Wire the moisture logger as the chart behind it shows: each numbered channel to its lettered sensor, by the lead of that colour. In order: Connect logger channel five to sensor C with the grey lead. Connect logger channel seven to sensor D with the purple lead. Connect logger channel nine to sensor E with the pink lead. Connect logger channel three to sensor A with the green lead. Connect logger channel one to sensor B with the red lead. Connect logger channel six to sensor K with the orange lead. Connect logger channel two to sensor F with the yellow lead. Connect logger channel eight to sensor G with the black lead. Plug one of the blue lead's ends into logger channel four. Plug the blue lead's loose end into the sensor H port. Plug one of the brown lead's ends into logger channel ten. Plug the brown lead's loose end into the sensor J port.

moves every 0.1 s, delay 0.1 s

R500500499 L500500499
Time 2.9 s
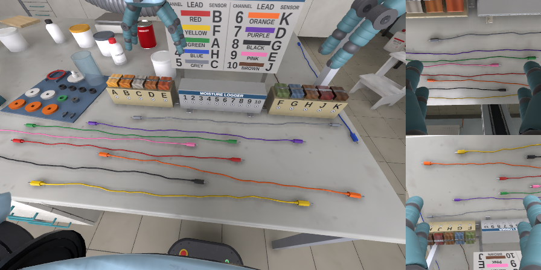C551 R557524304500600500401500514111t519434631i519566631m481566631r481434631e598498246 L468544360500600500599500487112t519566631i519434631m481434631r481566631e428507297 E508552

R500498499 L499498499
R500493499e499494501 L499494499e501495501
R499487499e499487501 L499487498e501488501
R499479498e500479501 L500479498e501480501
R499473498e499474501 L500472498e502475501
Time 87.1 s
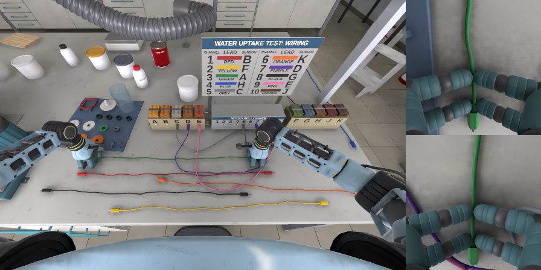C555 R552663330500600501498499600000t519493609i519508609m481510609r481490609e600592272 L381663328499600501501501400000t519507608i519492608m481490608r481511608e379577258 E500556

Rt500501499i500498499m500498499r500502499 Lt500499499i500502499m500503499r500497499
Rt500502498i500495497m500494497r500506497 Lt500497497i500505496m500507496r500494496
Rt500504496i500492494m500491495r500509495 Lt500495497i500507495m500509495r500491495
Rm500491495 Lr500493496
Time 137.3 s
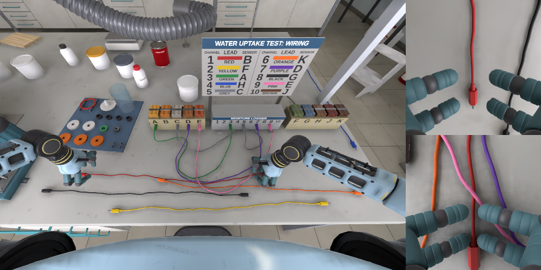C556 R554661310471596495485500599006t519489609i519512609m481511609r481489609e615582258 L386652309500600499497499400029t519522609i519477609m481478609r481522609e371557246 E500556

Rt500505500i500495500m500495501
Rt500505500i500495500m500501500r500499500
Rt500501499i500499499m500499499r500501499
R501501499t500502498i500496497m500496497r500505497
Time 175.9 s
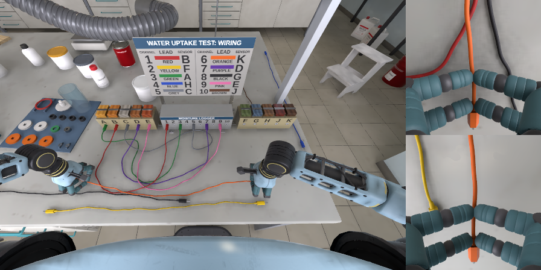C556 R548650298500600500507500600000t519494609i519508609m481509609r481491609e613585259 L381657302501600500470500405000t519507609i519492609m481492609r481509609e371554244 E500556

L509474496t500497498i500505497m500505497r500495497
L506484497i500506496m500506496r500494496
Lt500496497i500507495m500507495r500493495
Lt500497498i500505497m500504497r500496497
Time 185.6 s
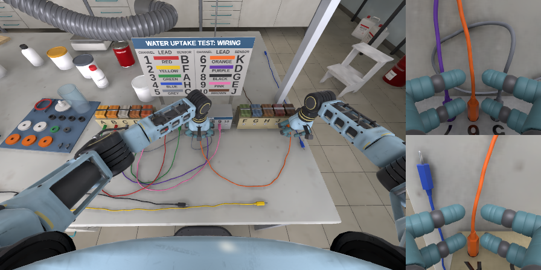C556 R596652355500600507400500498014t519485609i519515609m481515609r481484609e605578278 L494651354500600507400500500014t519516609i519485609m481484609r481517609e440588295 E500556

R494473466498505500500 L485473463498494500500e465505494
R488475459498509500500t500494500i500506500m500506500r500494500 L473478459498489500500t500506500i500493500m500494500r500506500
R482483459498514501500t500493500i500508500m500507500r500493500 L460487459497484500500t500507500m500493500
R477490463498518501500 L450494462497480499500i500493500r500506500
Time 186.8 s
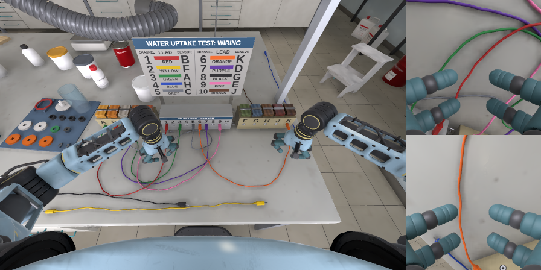C556 R578643325501600501414501551029t519478609i519523609m481523609r481478609e618572261 L453643321500600502417501444029t519523609i519477609m481478609r481522609e394591271 E500556

R475501472499521501500 L442501468498477499500
R475501472499521501500 L442501468498477500500
R475500472500521501500 L443501469499477500500
R475500472500521501500 L443500469499477501500
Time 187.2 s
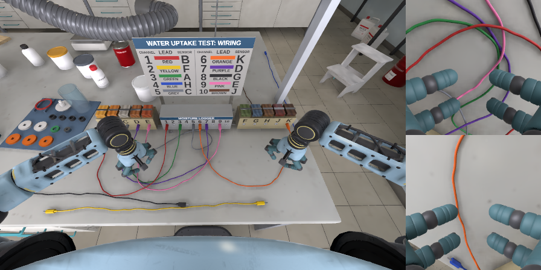C556 R571643318501600500426501567029t519478609i519523609m481523609r481478609e619572260 L437643312501600501432501427029t519523609i519477609m481478609r481522609e384584260 E500556

R476500472500521501500 L443500469499477501500
R476501472500522500500e500502499 L443500470499477500500
R477501473500522500500 L442500470500477500500
R477501473500522500500 L442500470500477500500
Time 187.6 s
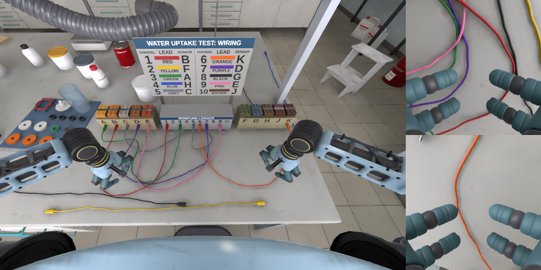C556 R564643309501600500444500583029t519478609i519523609m481523609r481478609e619573259 L419644303500600500453500412029t519523609i519477609m481478609r481522609e373567248 E500556

R477501473500521501500 L442500470500477500500
R477501473500521501500 L442499470500477500500e504434489
R478501473500521501500 L441499470500477500500
R477501473500521500500 L441500470500478500500
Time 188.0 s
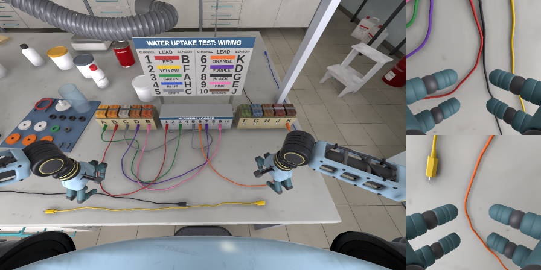C556 R556643301501600500465500594029t519478609i519523609m481523609r481478609e619574258 L400644294500600500477501403029t519523609i519477609m481478609r481522609e371542243 E500556

R476502471500521500500 L441503470500480500500
R476505470500520500500 L442508470500483500500
R475512469500517501500 L445513471500488501500
R477518469500512501500 L450517473500493501500
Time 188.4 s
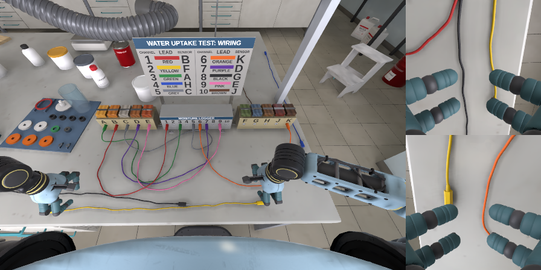C556 R549645292501600500488500599029t519478609i519523609m481523609r481478609e617579258 L382646284501600501499501400029t519523609i519477609m481478609r481522609e374529240 E500556

R480520473 L460517477
R485517479 L470514482
R492511487500501500500 L483509489
L492504494
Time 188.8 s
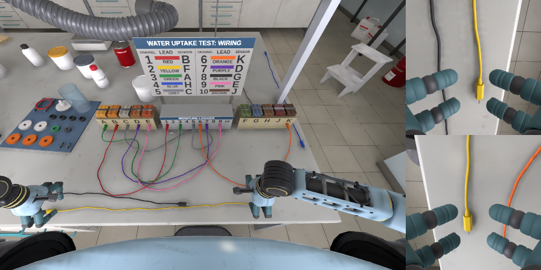C556 R542651284500600500496500600029t519478609i519523609m481523609r481478609e613586257 L369651277500600501503501400029t519523609i519477609m481478609r481522609e374530239 E500556

R500502497
hold
hold
hold
hold
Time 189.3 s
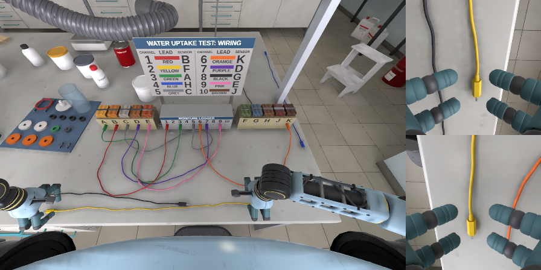C556 R542651283500600500496500600029t519478609i519523609m481523609r481478609e613586257 L368652277500600501503501400029t519523609i519477609m481478609r481522609e373530239 E500556

R501500499
R502501499 L502499499
L503499499
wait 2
L501499499
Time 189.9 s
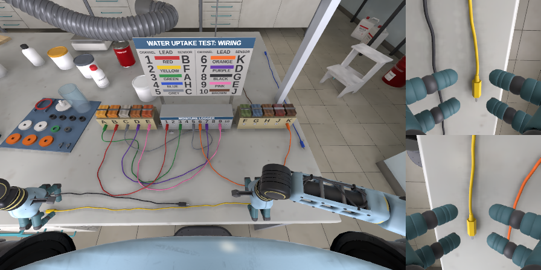C556 R542652283500600500496500600029t519478609i519523609m481523609r481478609e613586257 L368652277500600501503501400029t519523609i519477609m481478609r481522609e374530239 E500556

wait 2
R501507498t500505500i500495500m500495500r500505500 L503506498499499500500t500495500i500505500m500505500r500495500
R500514497500499500500 L505514496
R500521496t500505500i500495500m500495500r500505500 L506521496i500505500m500505500r500495500
R500524496t500504500i500495500m500495500r500505500 L505524496500499500500t500496500i500505500m500504500r500495500
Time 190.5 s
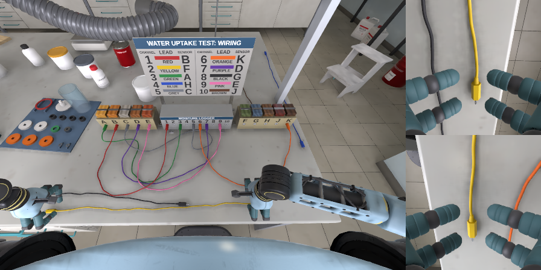C556 R542654283500600500496500600023t519481609i519520609m481520609r481480609e613587256 L369653276500600500503500400023t519519609i519480609m481481609r481520609e373532239 E500556

R500523497500499501500t500502499i500498499m500497499r500503499 L504523497t500499500i500502499m500502499r500497499
R501520498t500502500i500497500m500498500r500502500 L503520497t500498500i500503500m500502500r500498500
R501516499t500502498i500497498m500497498r500503498 L502515498t500498499i500503498m500503498r500497498
R501512499t500501500i500499500m500499500r500501500 L501511499t500500501i500500501m500500501r500499500
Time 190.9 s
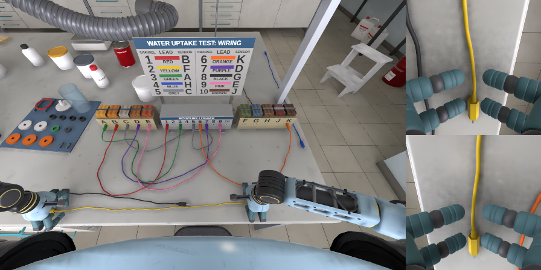C556 R542661282500600500495500600015t519484609i519516609m481516609r481484609e612589255 L370661276500600500504499400016t519516609i519484608m481484609r481516609e372538241 E500556

Lt500498499i500503499m500503498r500496498
Rr500499501 Lt500500501i500500501m500499501r500501501
Rt500504501i500496501m500496501r500504501 Lt500496501i500504501m500504501r500496501
hold
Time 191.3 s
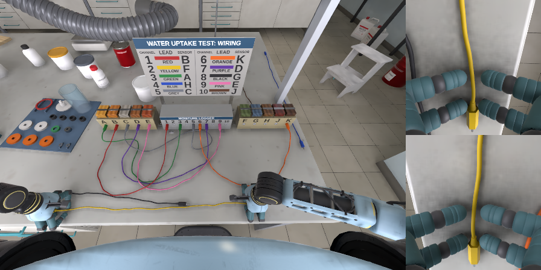C555 R542663282500600500494500600012t519486608i519515608m481514608r481486608e611590256 L370663276500600500504500400012t519514608i519486607m481486607r481513607e371540241 E500556

Lt500496501i500504501
Rt500504501i500496501m500496501r500504501 Lt500496501i500504501m500504501r500496501
Rt500504501i500496501m500502501r500498501 Lt500496501i500504501m500499501r500501501
Rt500504501i500496501m500502501r500498501 Lt500496501i500504501
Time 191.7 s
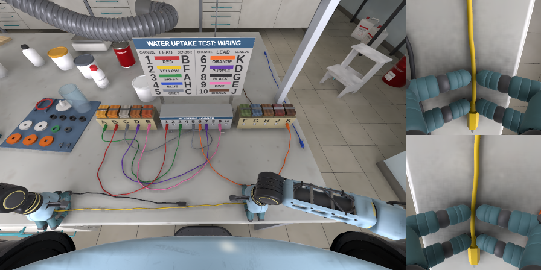C555 R542663282500600500494500600003t519491608i519510608m481510608r481490608e611590256 L370663276500600500504500400003t519510608i519490608m481489608r481510608e371540241 E500556

Rt500504501i500496501 Lt500496501i500504501
Rt500500501i500496501 Lt500496501i500504501
Rt500501499i500498499m500498499r500502499 Lt500499499i500502499m500502499r500498499
Rt500503498i500495497m500494497r500506497 L500504500t500497498i500505497m500506497r500494497
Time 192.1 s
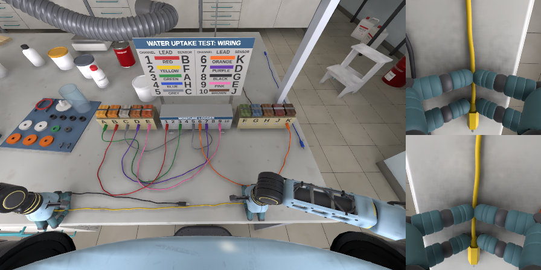C555 R542663282499600500494500600000t519494609i519508609m481512608r481489608e611589256 L370663276500600500504500400000t519506609i519492609m481489608r481511608e371540241 E500556

Rt500505496i500493494m500492495r500508495 Lt500496496i500508494m500509495r500491495
Rt500505497i500493495m500493496r500507496 L500502500
R501501500i500493496 L500501500i500507496
R501499500 L500499500t500496498
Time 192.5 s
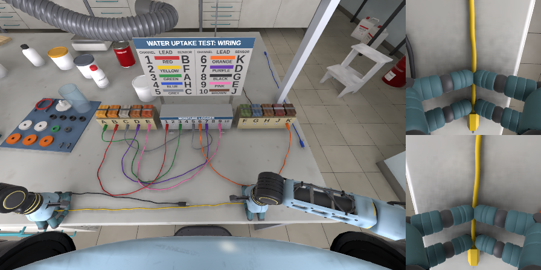C555 R542663282499600500494500600000t519494607i519507607m481509607r481492607e611589255 L370663276500600500504500400000t519506608i519493607m481491607r481508607e371540241 E500556

R500495500 L501496500
R500488501 L501488502
R498480502t500503498i500494496m500495497r500505497 L503479505i500506497m500505497r500495497
R496472507t500502499i500497498m500498499r500502499 L506471513t500498499i500503498m500503499r500497499
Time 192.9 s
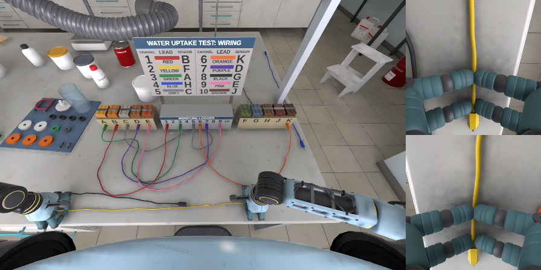C556 R542662282500600500494500600000t519494608i519507608m481509607r481492607e612589255 L370662276500600500504500400000t519507608i519493608m481491608r481508608e372539241 E500556

R493468511i500498499r500502500 L509467520m500502499r500498499
R492470513i500497498r500502499 L510470522
R492476512i500496497m500497498r500503498 L509475519t500497498i500504497m500504497r500496497
R495484508t500503498i500495497m500496498r500504497 L506484513i500505497m500505497r500495497
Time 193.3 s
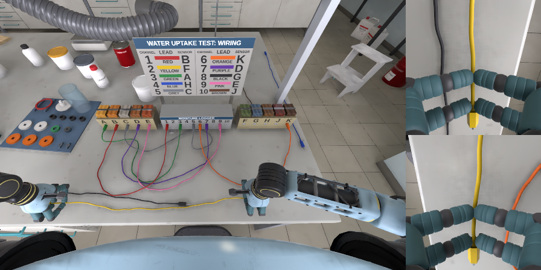C556 R540652286500600500494500600000t519494608i519508608m481509608r481491608e610589259 L372652282500600500504500400000t519507609i519493608m481490608r481509608e373533240 E500556

Rt500502499i500497498m500498499r500502499 Lt500498499i500503498m500503498r500497498
hold
hold
hold
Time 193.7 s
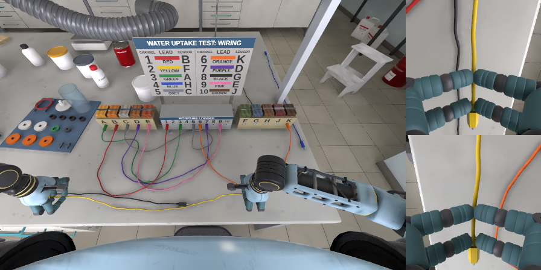C556 R539649287500600500494500600000t519494608i519508608m481509608r481491608e610589260 L373649284500600500504500400000t519507609i519493609m481491608r481508608e373532240 E500556

R501490503500500499500 L501493500
R501479506 L501486501500500501500
R501466510500500498500 L501476502500501502500
R502459512e498492517 L502468503500502502500
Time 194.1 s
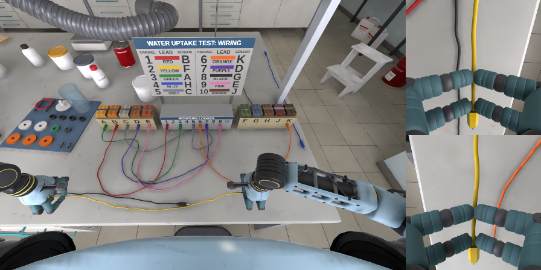C556 R539646288500600500494500600000t519494608i519508608m481509608r481491608e610589261 L373647285500600500504500400000t519507609i519493609m481491608r481508608e373531239 E500556

R502456516501498498500i500496498m500497498r500503498e497491520 L503462507500503502500
R504458521501496498500t500503498i500495497m500496497r500504497e496490522 L505460513500505502500i500504498
R505466527500492498500t500504498m500495497r500505497 L509465523500508501500t500497498i500505497m500504497r500496497
R507475533500489498500t500504497i500494495m500494496r500506496 L513473531500511501500m500505497r500495497
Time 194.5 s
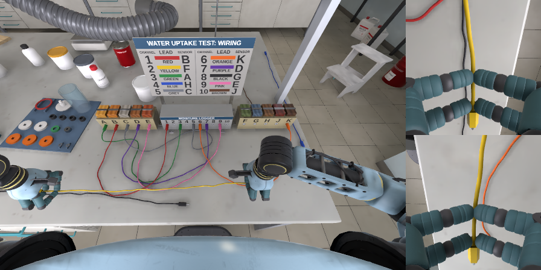C556 R539633293502600500493500600000t519494609i519508609m481509608r481491608e609586266 L374637287497600500501500400000t519507609i519493609m481491608r481508608e376523237 E500556

R508487536500486498500t500505497i500493495 L515483538500513501500t500496497i500506496m500506496r500494496
R508495537500485498500t500503498i500495497m500496498r500504498 L517491541500514502500m500505497r500495497
R508501535501484498500t500502499i500496498m500497499r500502499 L519496543501515502500t500497498i500504497m500504498r500496498
R508503534501484498500 L520499542501515502500i500504498m500503498r500497498
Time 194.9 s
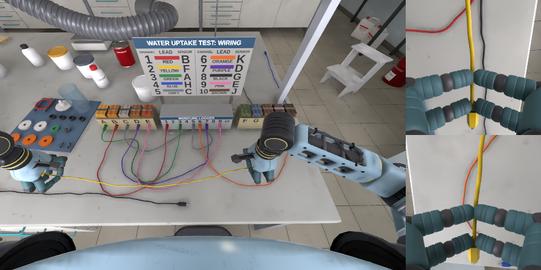C556 R541627306504600501477500597000t519494609i519507609m481509608r481492608e607583273 L379629300496600500486499401000t519507609i519493609m481491608r481508608e374529240 E500556

R508504531501484498500t500503498r500503498 L522500541501516502500t500498499i500503498
R508505529501485498500i500495497m500496497r500504497 L524500538501517502500t500497498i500504497
R507505526502485499500t500504497i500494496m500495496 L526500535502517502500i500505497m500505497r500496497
R506505523502485499500r500505496 L528501531502517502500t500496497i500506496r500495496
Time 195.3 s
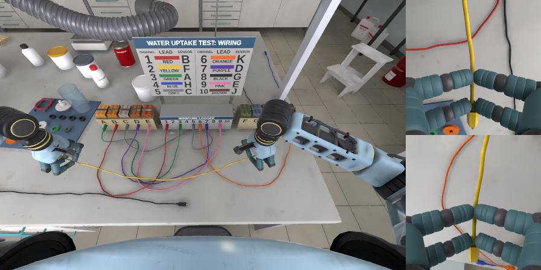C556 R543628315506600502462501593000t519494609i519508609m481509609r481491608e606583275 L385629312494600501470499404000t519507609i519493609m481491609r481508609e371542244 E500556

R505504519502485499500t500503498i500496497m500497498r500503498 L531501527502517502500m500506496r500494496
R504504517501485498500i500496498 L533501523502517501500t500495496i500507494m500507495r500493495
R503504513501485499500 L535502519501517501500t500497498i500504497m500504497r500496497
R503504511501485499500 L536502516501517501500m500503498r500497498
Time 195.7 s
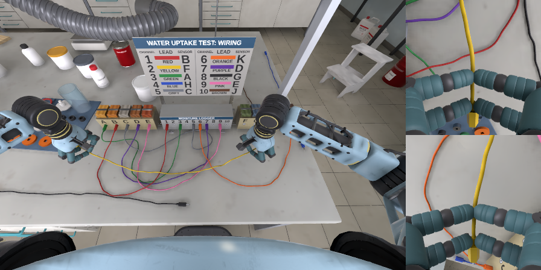C556 R545630323507600504446500584000t519494609i519507609m481509608r481491608e604582278 L395630322493600504451500413000t519507609i519493608m481491608r481508608e373566249 E500556

R502504509501486500500 L537503512501517501500
R502504507501486500500 L538502510501517500500i500503498
R502504506500486500500 L539502507500517500500r500497498
R502504505500486500500 L539502507500518500500
